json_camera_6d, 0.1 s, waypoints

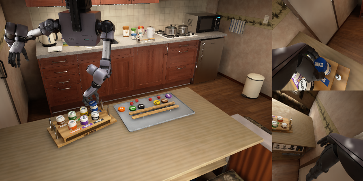R -780 -192 1352, -1 88 48, -10 48 -87, 96, tips 15 -12 123, 26 105 124, 5 106 125, -16 106 122, -40 102 103. L -298 83 1352, 15 86 48, 99 -17 -1, 46, tips 16 -17 124, 23 -78 125, 5 -77 125, -12 -43 55, -28 -40 51. Base. Camera 1673, 1 -88 -48
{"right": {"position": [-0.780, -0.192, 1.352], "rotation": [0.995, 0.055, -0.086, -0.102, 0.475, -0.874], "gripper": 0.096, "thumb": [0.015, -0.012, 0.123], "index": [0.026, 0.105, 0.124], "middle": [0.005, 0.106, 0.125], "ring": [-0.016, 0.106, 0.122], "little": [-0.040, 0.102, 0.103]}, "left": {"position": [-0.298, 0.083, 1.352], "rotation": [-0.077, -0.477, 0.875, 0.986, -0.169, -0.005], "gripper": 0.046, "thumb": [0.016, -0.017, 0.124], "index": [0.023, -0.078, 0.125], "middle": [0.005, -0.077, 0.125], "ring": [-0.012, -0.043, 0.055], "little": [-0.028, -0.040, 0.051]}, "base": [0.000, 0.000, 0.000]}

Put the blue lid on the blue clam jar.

{"right": {"position": [-0.779, -0.192, 1.351], "rotation": [0.995, 0.054, -0.086, -0.101, 0.475, -0.874], "gripper": 0.096, "thumb": [0.015, -0.012, 0.123], "index": [0.026, 0.105, 0.124], "middle": [0.005, 0.106, 0.125], "ring": [-0.016, 0.106, 0.122], "little": [-0.040, 0.102, 0.103]}, "left": {"position": [-0.293, 0.087, 1.353], "rotation": [-0.077, -0.479, 0.874, 0.984, -0.179, -0.011], "gripper": 0.032, "thumb": [0.019, -0.046, 0.117], "index": [0.022, -0.063, 0.122], "middle": [0.005, -0.063, 0.121], "ring": [-0.012, -0.042, 0.056], "little": [-0.027, -0.040, 0.051]}, "base": [0.000, 0.000, 0.000]}
